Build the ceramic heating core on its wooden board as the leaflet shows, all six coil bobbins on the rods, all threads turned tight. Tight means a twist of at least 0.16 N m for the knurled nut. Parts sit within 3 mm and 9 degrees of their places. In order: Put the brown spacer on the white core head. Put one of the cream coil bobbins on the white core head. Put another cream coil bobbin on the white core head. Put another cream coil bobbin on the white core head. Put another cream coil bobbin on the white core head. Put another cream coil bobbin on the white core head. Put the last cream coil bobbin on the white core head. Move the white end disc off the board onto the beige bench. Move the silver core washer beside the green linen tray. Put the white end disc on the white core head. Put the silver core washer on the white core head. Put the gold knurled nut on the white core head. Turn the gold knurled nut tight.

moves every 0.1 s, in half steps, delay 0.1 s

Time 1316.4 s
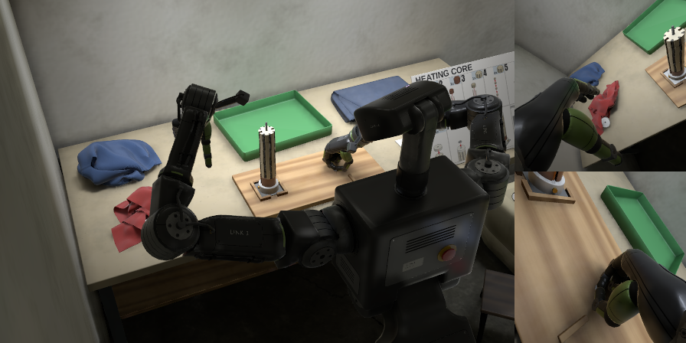C538 R548791619500600500417500555000t517539607i519552608m507543574r490540566l478539559e643727594 L456713543500600500537500407096t515512623i521394624m504394625r487393622l472396602e450693451

R503486500t500498499i500502499
R501474498t500491501i499512501m500500501r500500501l501500500
R501464498t500486501i498517500l501500501
R503460500t500489499i498516500
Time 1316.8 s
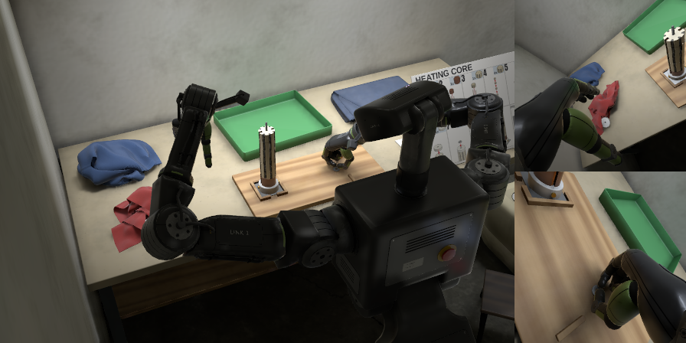C538 R548787619500600500417500555005t517532607i518561608m507543574r490540565l479539558e643725594 L456713544500600500537500407096t515512623i521394624m504394625r487393622l472396602e450693451

R503464500t500492500l500500501
R503470500
R501480498
hold
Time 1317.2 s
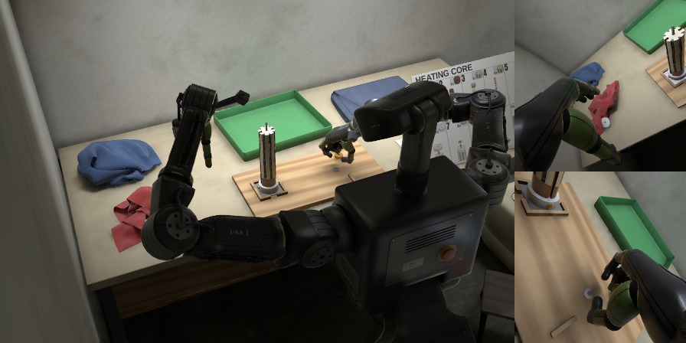C538 R548781619500600500417500555017t517525606i517570607m507543574r490540566l479539559e644723593 L456713543500600500537500407096t515512623i521394624m504394625r487393622l472396602e450693451

hold
hold
R503516500
R503532500e497510500
R504540498e498512503
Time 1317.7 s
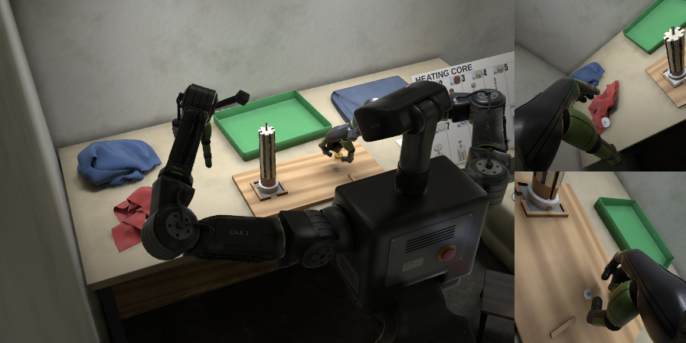C538 R548783619500600500417500555018t517524607i517570607m507543574r490540566l479539559e643724594 L456713543500600500537500407096t515512623i521394624m504394625r487393622l472396602e451693451

R503538500
R500528500
R502522497
R503506500
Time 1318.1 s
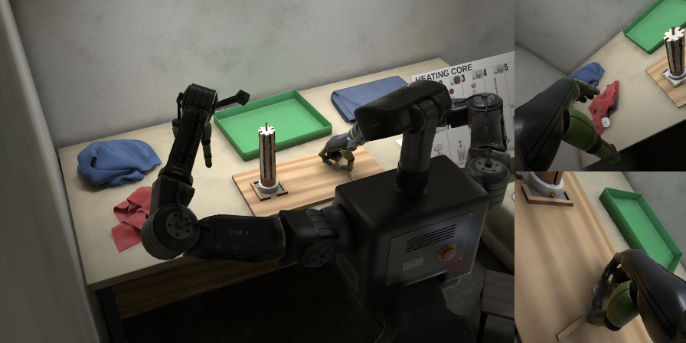C538 R548791619500600500417500555018t517524607i517570607m507543574r490540566l479539559e643727594 L456713544500600500537500407096t515512623i521394624m504394625r487393622l472396602e450693451

R503500500
hold
hold
Rt500505500i500495501
hold
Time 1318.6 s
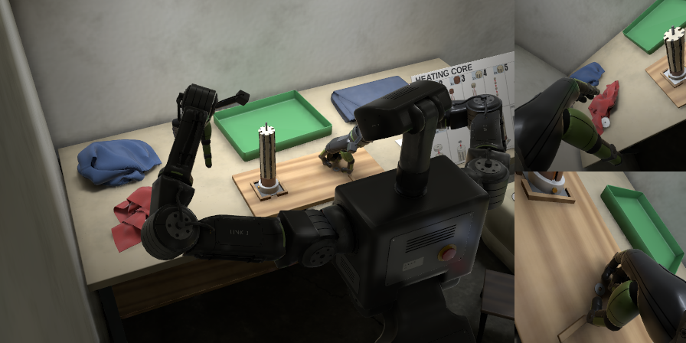C538 R548791619500600500417500555017t517524607i517570607m507543574r490540566l479539559e643727594 L456713543500600500537500407096t515512623i521394624m504394625r487393622l472396602e450693451

Ri500495500
Ri501494500
Rt500501500i501494500
Rt500497500i501495500
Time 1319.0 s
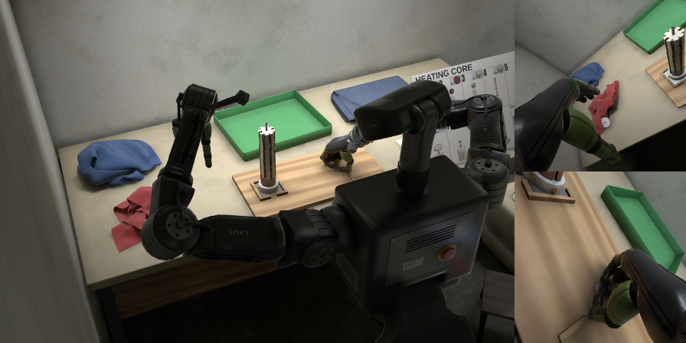C538 R548791619500600500417500555008t517529607i518562608m507543574r490540566l479539559e643727594 L456713543500600500537500407096t515512623i521394624m504394625r487393622l472396602e450693451

Rt500496500i501494500
Ri501494500
hold
Ri500495500
